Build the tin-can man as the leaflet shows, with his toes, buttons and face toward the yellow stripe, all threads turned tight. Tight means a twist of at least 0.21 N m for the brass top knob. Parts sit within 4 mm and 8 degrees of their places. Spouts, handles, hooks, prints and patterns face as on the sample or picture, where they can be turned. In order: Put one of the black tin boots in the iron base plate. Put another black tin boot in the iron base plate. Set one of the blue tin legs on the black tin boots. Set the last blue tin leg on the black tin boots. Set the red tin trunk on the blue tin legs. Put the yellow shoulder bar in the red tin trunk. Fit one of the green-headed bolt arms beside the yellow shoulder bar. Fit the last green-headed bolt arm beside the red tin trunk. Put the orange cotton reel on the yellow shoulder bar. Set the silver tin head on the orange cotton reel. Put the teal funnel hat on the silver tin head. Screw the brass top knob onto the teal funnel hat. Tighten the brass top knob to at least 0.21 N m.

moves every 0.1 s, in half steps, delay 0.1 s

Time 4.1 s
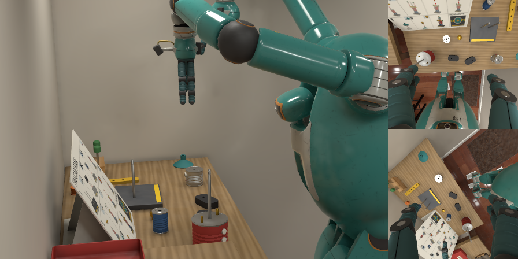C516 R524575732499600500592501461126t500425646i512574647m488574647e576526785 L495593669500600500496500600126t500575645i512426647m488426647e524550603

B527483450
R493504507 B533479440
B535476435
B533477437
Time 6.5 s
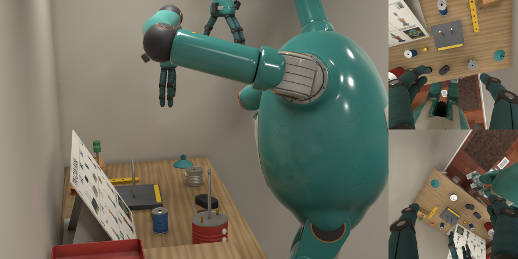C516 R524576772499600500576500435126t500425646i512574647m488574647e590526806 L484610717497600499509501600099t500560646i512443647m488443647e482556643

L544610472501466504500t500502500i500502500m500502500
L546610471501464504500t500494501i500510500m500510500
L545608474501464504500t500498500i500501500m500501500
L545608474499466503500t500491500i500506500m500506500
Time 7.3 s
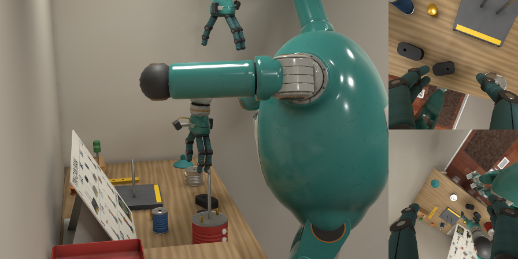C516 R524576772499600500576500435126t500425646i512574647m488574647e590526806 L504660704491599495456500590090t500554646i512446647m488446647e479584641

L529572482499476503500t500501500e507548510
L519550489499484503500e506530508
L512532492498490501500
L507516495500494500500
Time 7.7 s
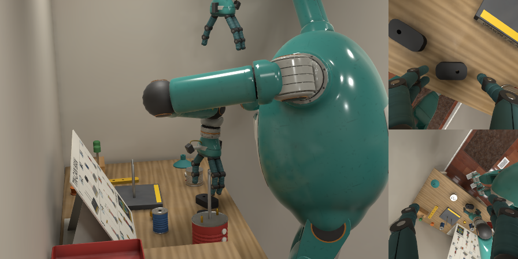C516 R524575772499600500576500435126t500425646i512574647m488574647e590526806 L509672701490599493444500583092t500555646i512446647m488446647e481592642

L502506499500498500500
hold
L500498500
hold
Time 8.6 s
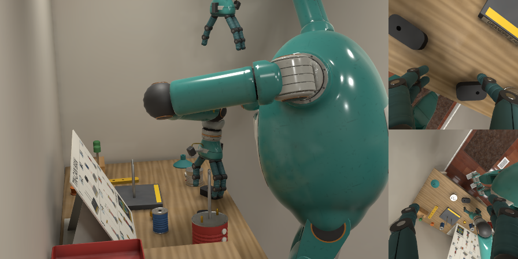C516 R524576772499600500576500435126t500425646i512574647m488574647e590526806 L510672703490599493441500581092t500555646i512446647m488446647e481592645

L515488558500488500500
L513488551500488500500
L510492536500490500500
L505496518
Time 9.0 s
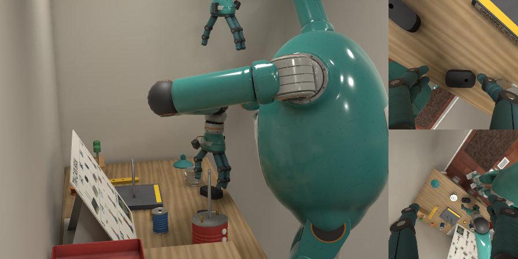C516 R524576772499600500576500435126t500425646i512574647m488574647e590526806 L513670714491599492435500576092t500555646i512446647m488446647e484593655

hold
hold
hold
hold
L501504509500502500500
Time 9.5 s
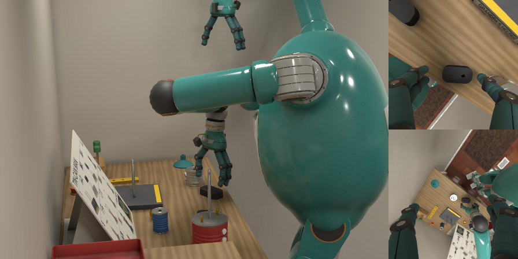C516 R524576772499600500576500435126t500425646i512574647m488574647e590526806 L513669715491599492434500575092t500555646i512446647m488446647e484593656

L502510518
L504520519500504500500
L504530517
L504536509
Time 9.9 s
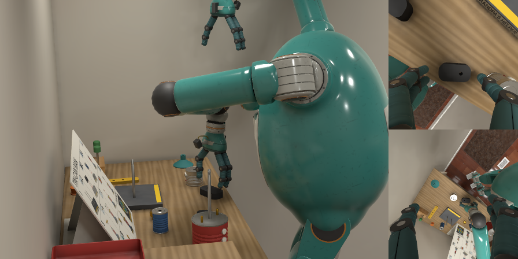C516 R524576772499600500576500435126t500425646i512574647m488574647e590526806 L514672718491599492436500577092t500555646i512446647m488446647e485595658

L499538503t500495500i500503500m500503500
L499532498t500488500i500511500m500511500
L500522500
L500512500t500492500i500511500m500511500
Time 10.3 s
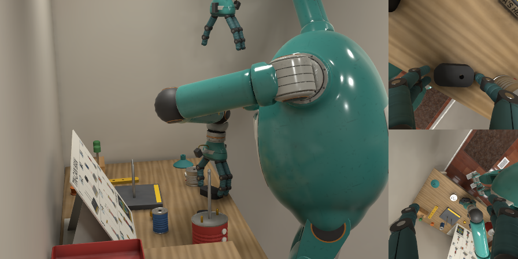C516 R524576772499600500576500435126t500425646i512574647m488574647e590526806 L514680719491599492436500577076t500546646i512453647m488453647e487600660

Lt500503500i500505500m500499500
Lt500497500i500506500m500506500
Lt500485499i500512499m500513499
Lt500475497i500517498m500520498
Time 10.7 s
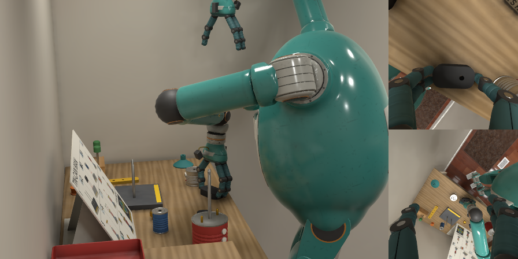C516 R524576772499600500576500435126t500425646i512574647m488574647e590526806 L514681719491599492436500577074t500547646i512456647m488456647e487600660

Lt500477497m500517498
L500498500t500473495i500521497m500523497
L500488500i500522497
L497474502
L483462504500492500500
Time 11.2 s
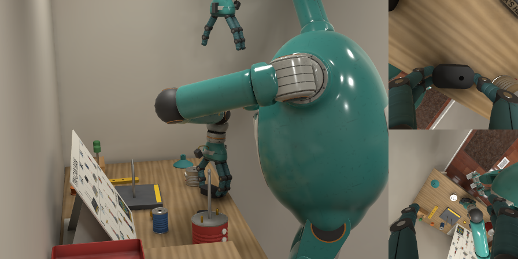C516 R524576772499600500576500435126t500425646i512574647m488574647e590526806 L513678719491599492436500576071t500545646i512457647m488457647e486599660

L468456507500482500500
L445454508500466500500
L423454514500454500500
L405448517500444500500
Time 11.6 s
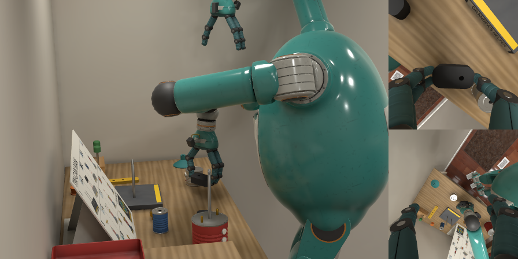C516 R524576772499600500576500435126t500425646i512574647m488574647e590526806 L502668721493599490420500560071t500545646i512457647m488457647e484593657

L393442517500436500500
L390440520501434502500
L393444520501436502500
L406450516500444500500
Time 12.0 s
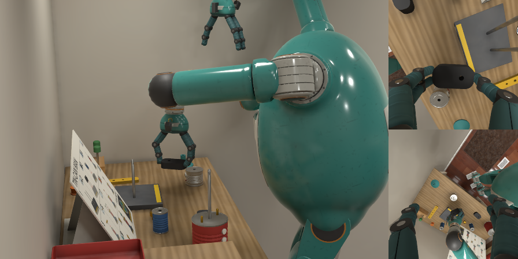C516 R524576772499600500576500435126t500425646i512574647m488574647e590526806 L479656725498599488401500516071t500545646i512457647m488457647e483587658

L421458513500454500500
L446470510501468502500
L466482507501480502500
L483492504
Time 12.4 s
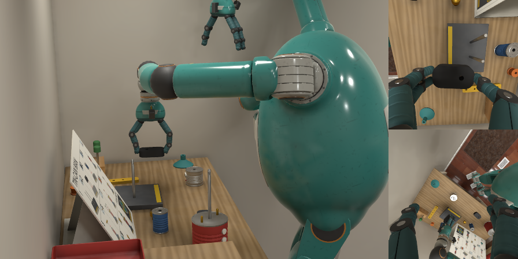C516 R524576772499600500576500435126t500425646i512574647m488574647e590526806 L467649727501599488400500490071t500545646i512457647m488457647e484584661

hold
L500500500499500503500
hold
L500500500500500500500
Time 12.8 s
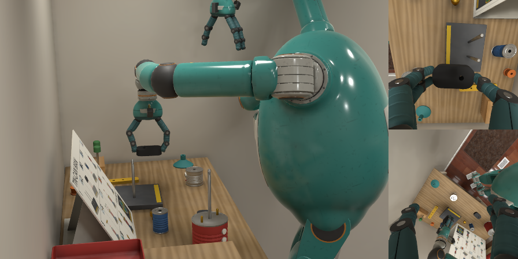C516 R524576772499600500576500435126t500425646i512574647m488574647e590526806 L466649727501599488401499488071t500545646i512457647m488457647e484583662

hold
hold
L492500491
L482500481
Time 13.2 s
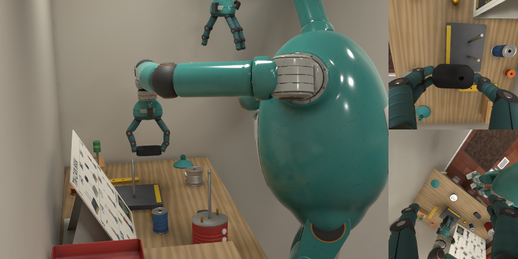C516 R524576772499600500576500435126t500425646i512574647m488574647e590526806 L465649727501599488401500488071t500545646i512457647m488457647e484583662

L472500470
L466500465502500499500
L467500467
L476502475
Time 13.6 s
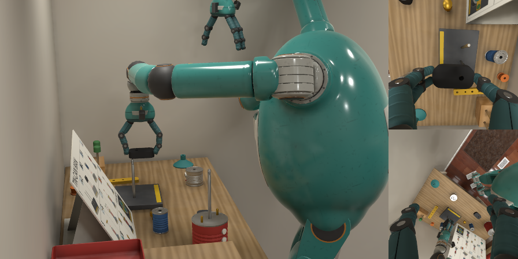C516 R524576772499600500576500435126t500425646i512574647m488574647e590526806 L459649721501599489401500488071t500545646i512457647m488457647e483583658

L488508489
L495512496
L500514500
L500512500
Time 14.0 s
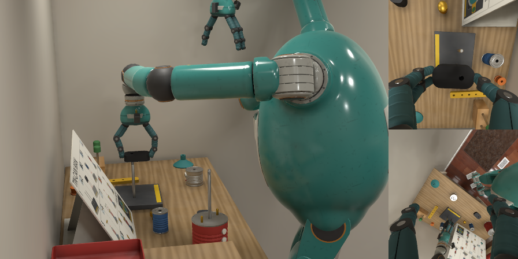C516 R524576772499600500576500435126t500425646i512574647m488574647e590526806 L457651718502599489401500488071t500545646i512457647m488457647e482584655

L500508500
hold
hold
hold
L500510500
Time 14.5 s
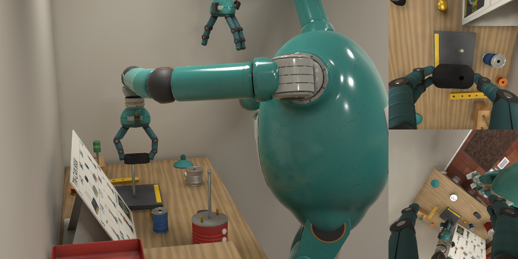C516 R524576772499600500576500435126t500425646i512574647m488574647e590526806 L457652718501599489401500488071t500545646i512457647m488457647e482585655

L500522500
L500536500
L501546502
L502552499
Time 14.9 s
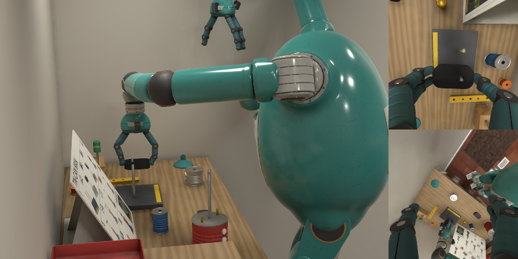C516 R524576772499600500576500435126t500425646i512574647m488574647e590526806 L457658718501599489401500489071t500545646i512457647m488457647e483587656

L500552500
L500552500
L500550500
L500544500
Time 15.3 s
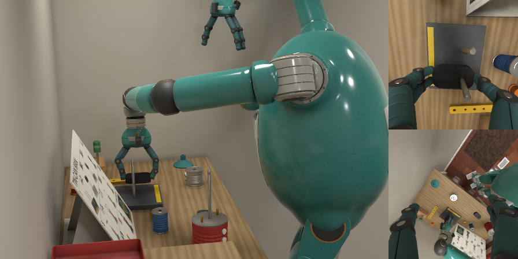C516 R524576772499600500576500435126t500425646i512574647m488574647e590526806 L457671718502599489401500488071t500545646i512457647m488457647e485595658

L500536500
L500526500
L500518500
hold
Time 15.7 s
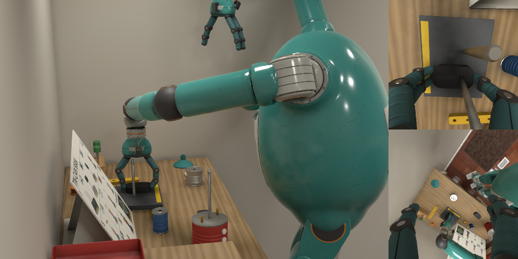C516 R524576772499600500576500435126t500425646i512574647m488574647e590526806 L457677719502599489401500488071t500545646i512457647m488457647e486598659

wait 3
Lt500487499i500511499m500512499
L500500500t500500501i500500501m500500501
Lt500501500i500498500m500498500
Lt500502500i500497500m500497500
Lt500503500i500497500m500497500
Lt500504500i500495500m500495500
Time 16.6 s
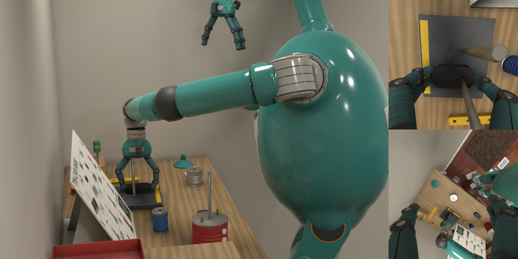C516 R524576772499600500576500435126t500425646i512574647m488574647e590526806 L457677719502599489401500488076t500548646i512454647m488454647e486598659

Lm500496500
hold
L500498500
L500488500
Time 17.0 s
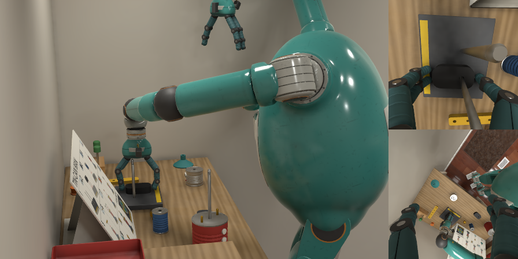C516 R524576772499600500576500435126t500425646i512574647m488574647e590526806 L457677719502599489401500488084t500551646i512450647m488450647e486598659

L500472500
L502450499
L502434496500502500500
L503428486500508500500
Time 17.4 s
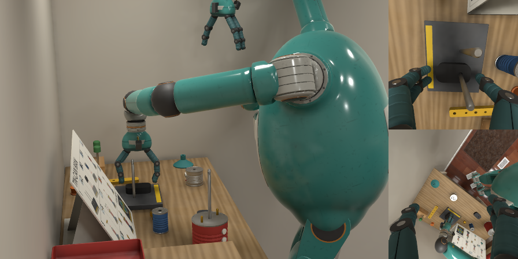C516 R524575772499600500576500435126t500425646i512574647m488574647e590526806 L458667718501599489401500489084t500551646i512450647m488450647e484593657

L507436471502514499500t500504500i500496500m500496500
L510452454502524499500
L514466439501532497500
L518482420502544499500
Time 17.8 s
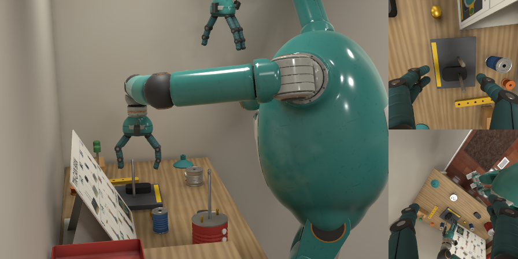C516 R524576772499600500576500435126t500425646i512574647m488574647e590526806 L460655709500599490400500506090t500555646i512447647m488447647e480586644

L524496404503552498500
L533508393503560498500
L544512390503566498500
L560518401502570496500
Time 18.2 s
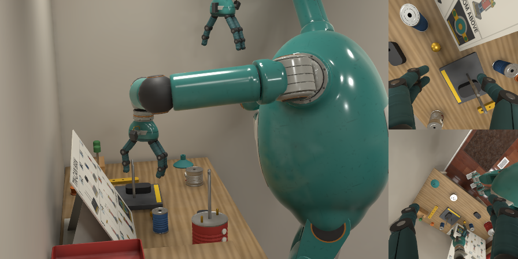C516 R524576772499600500576500435126t500425646i512574647m488574647e590526806 L465656690497600493410500543091t500555646i512446647m488446647e480584625

L572524417502570496500
L587534433501570494500
L600538448501568494500
L607540461501566494500e516512463
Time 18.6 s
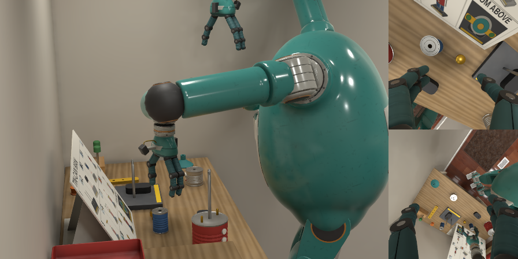C516 R524576772499600500576500435126t500425646i512574647m488574647e590526806 L485662672497600497448501586091t500555646i512446647m488446647e486585601

L604542468501564494500e513516477
L591538474502554496500e509520484
L576530480501544497500e508520490
L556522486501532497500e505518497
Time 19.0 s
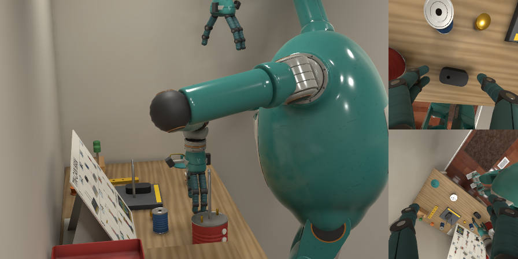C516 R524576772500600500576500435126t500425646i512574647m488574647e590526806 L505670666499600499487500599091t500555646i512446647m488446647e488589597

L533510492501520497500
L517508496
L504502499500502500500
hold
